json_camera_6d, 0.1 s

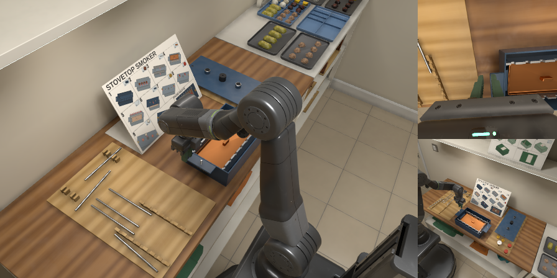R -76 58 1167, -6 66 75, 55 -61 57, 17. Base. Camera 1036, 7 -66 -75
{"arm": {"position": [-0.076, 0.058, 1.167], "rotation": [-0.835, -0.445, 0.324, 0.548, -0.610, 0.573], "gripper": 0.017}, "base": [0.000, 0.000, 0.000]}

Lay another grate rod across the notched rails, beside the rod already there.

{"arm": {"position": [-0.117, 0.086, 1.143], "rotation": [-0.839, -0.443, 0.315, 0.540, -0.610, 0.580], "gripper": 0.017}, "base": [0.000, 0.000, 0.000]}
